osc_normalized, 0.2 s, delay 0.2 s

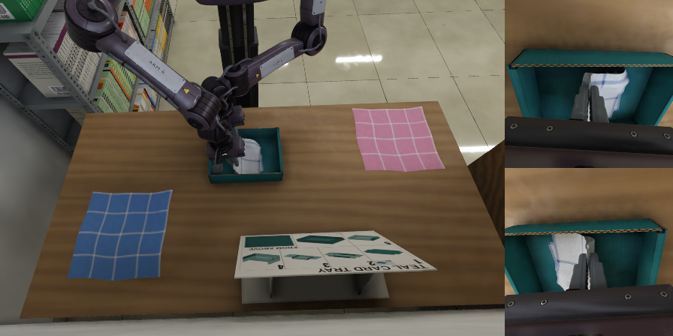R 471 -48 72, -2 20 -98, -5 -98 -20, 3. L 368 -41 71, 14 20 -97, 5 98 21, 3. Base. Camera 921 -5 871, -47 2 -88, 8 100 -2

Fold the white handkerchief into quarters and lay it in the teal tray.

[-0.001, -0.028, -0.083, 0.008, 0.003, 0.001, 0.90, -0.004, -0.019, -0.084, 0.016, -0.003, -0.001, 0.99, 0.000, 0.000, 0.000]
